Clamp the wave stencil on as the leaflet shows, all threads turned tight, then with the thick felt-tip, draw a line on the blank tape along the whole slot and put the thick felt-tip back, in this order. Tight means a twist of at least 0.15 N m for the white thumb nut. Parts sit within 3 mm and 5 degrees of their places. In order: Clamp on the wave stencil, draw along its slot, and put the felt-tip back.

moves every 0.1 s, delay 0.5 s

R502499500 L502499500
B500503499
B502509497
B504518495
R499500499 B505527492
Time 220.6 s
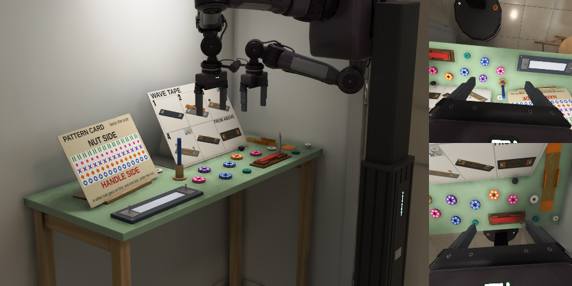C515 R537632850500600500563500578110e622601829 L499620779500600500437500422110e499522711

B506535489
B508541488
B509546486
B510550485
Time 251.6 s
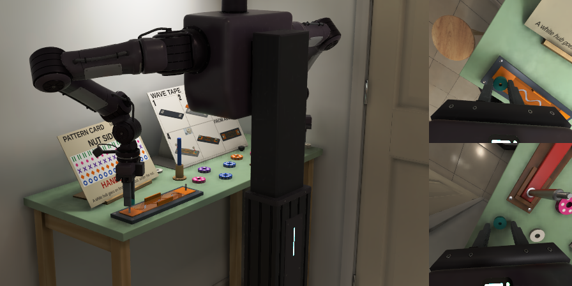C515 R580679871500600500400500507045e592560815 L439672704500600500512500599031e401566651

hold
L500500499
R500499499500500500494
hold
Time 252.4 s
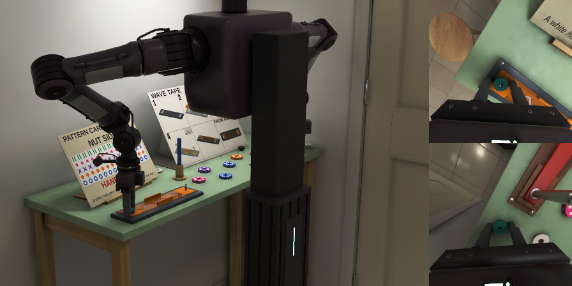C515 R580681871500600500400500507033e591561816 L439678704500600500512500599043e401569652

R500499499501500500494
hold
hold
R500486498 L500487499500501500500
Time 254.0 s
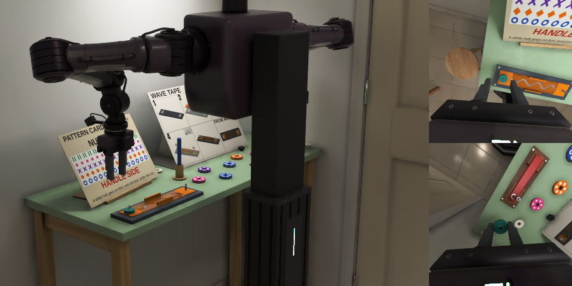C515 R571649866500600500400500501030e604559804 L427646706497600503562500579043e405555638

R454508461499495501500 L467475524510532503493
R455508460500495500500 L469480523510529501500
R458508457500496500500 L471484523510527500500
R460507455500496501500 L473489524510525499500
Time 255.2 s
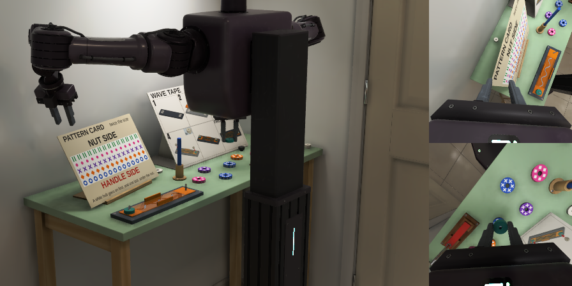C515 R510656814500600501402500482030e575559824 L387618737519589542592500460036e404549642

R473503445500496500500e428507492 L500499500
R474503445499496501500e428501483
R475504447499495501500e432498476
R479510453500495500500e439501472
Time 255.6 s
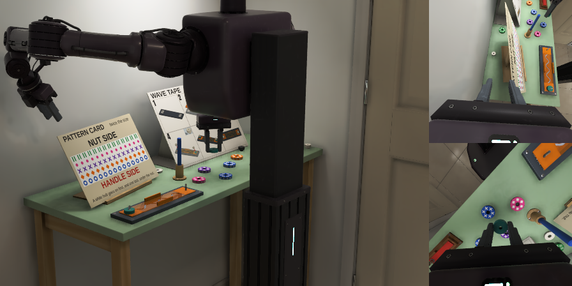C515 R497659791500600500403500476030e549562829 L377617747537582544577500436036e400546658

R483516463500496500500e455509473
R491519479
R499518494
R502511500
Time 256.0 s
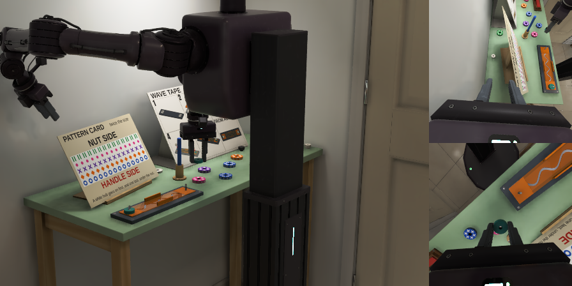C515 R484661766500600500405500469030e517564823 L376617747538581544576500435036e399546659

R502503501
R501500500
hold
hold
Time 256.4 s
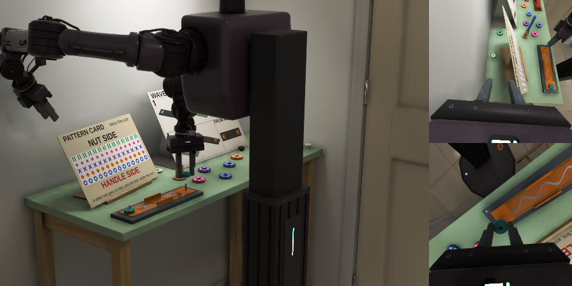C515 R478668753500600500406500465030e504569815 L376617747538581544576500435036e399546659

hold
hold
hold
R503500501 L503499500
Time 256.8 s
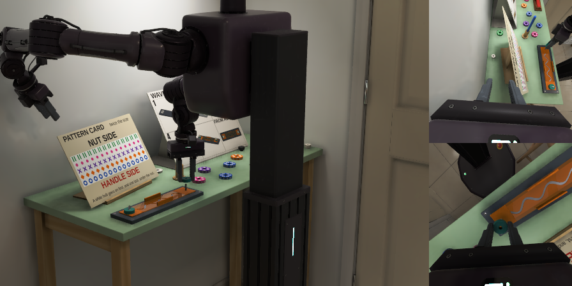C515 R478670753500600500406500465030e505570814 L376617747538581544576500435036e399546659

R503500501 L504498501
R503500501
hold
hold
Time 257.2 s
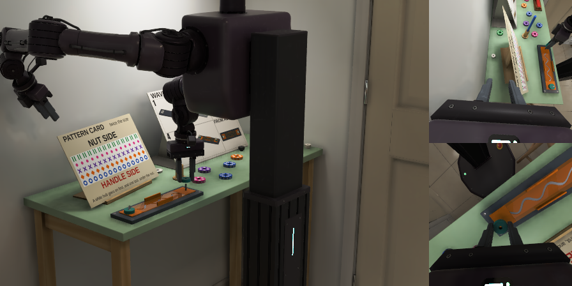C515 R478670753500600500406500465030e505570815 L376617747538581544576500435036e399546659

hold
R500502499
R499506498
R500509498
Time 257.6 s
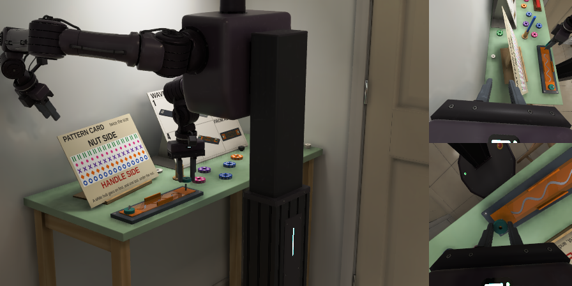C515 R479670754500600500406500465030e505570815 L377617748538581544576500435036e399546658

R501510500
R501512501
R501513500500500500513
R501508500
hold
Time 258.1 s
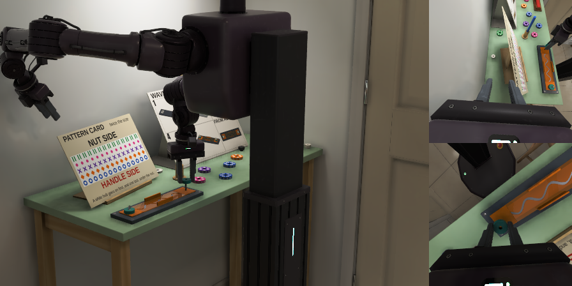C515 R478671753500600500406500465030e505571814 L377617748538581544576500435036e399546658

hold
hold
hold
hold
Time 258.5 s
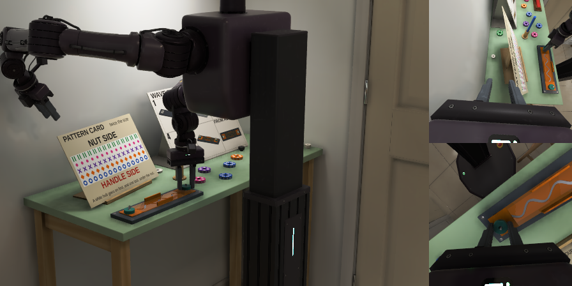C515 R478677753500600500406500465030e504574813 L377617748538581544576500435036e399546658

hold
hold
hold
R502487500 L499509499
R503474502500500500534 L495520498500499500500
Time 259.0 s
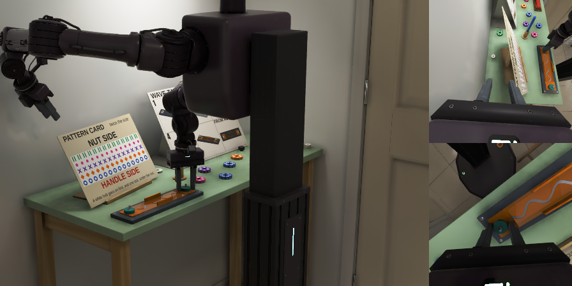C515 R478677753500600500406500465043e504574813 L377617748538581544576500435036e399546658

R507468511500499500500 L494525497500498500500
R514468523500498500500e523472520 L495526498
R521477538500496500500 L497526499500498500500
R527489548500495500500 L499527500
R531495552500495500500 L500529500
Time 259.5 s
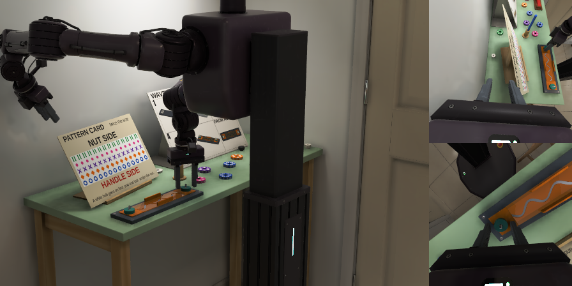C515 R478672754500600500406500465043e505571815 L375621747538581544576500435036e399548659

R531496553500495500500 L501530500
R530495552500495500500 L502531500
R529494552500495500500 L501531500
R529495552500495500500 L502531500
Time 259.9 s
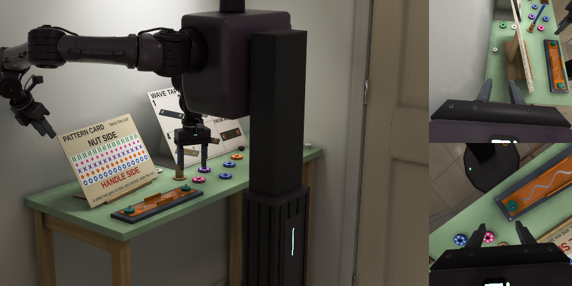C515 R486662769500600500408500460077e523561825 L373634746538581545578499437036e398553661

R530495553500495500500 L502531501
R531494553501495499500 L504530504
R531494551501495499500 L506528507501500501530
R533494550500495500500 L508524510
